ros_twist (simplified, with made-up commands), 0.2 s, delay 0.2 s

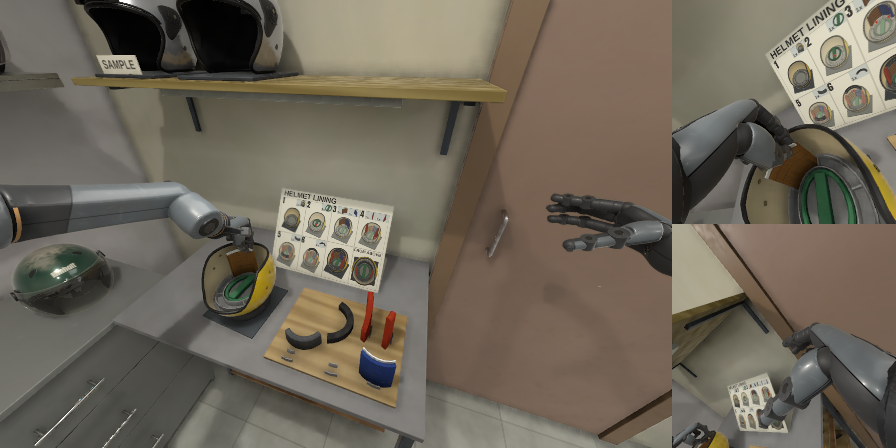R 478 -394 383, 46 86 -23, 89 -45 10, 96, tips 17 -13 122, 29 106 123, 6 107 125, -18 107 121. L 692 240 166, 11 -1 -99, -99 7 -11, 0, tips 17 -43 122, 24 -58 125, 6 -58 125, -13 -41 58. Base. Camera 140 -3 612, 83 -2 -56, -2 -100 0

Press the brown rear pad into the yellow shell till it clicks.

right_twist: {linear: {x: 0.000, y: 0.000, z: 0.000}, angular: {x: 0.00, y: 0.00, z: 0.00}}
right_gripper: {position: 0.096}
right_thumb: {thumb_x: 0.000, thumb_y: 0.000, thumb_z: 0.000}
right_index: {index_x: 0.000, index_y: 0.000, index_z: 0.000}
right_middle: {middle_x: 0.000, middle_y: 0.000, middle_z: 0.000}
right_ring: {ring_x: 0.000, ring_y: 0.000, ring_z: 0.000}
left_twist: {linear: {x: 0.010, y: -0.002, z: 0.013}, angular: {x: 0.00, y: 0.00, z: 0.00}}
left_gripper: {position: 0.004}
left_thumb: {thumb_x: -0.001, thumb_y: 0.010, thumb_z: 0.002}
left_index: {index_x: 0.000, index_y: -0.009, index_z: 0.001}
left_middle: {middle_x: 0.000, middle_y: -0.011, middle_z: 0.000}
left_ring: {ring_x: 0.000, ring_y: 0.000, ring_z: 0.000}
cmd_vel: {linear: {x: -0.001, y: 0.000}, angular: {z: 0.00}}
